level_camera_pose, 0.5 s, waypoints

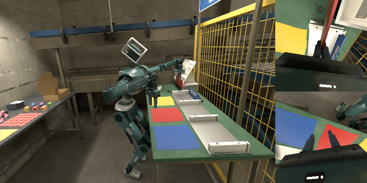R 82 404 929, -1 100 0, -51 -1 86, 46. L 432 384 1518, -1 100 0, 100 1 -5, 4. Base. Camera 559, -2 30 95, 100 7 0
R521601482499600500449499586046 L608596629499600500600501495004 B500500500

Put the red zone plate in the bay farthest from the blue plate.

L615595619500600500600500498001
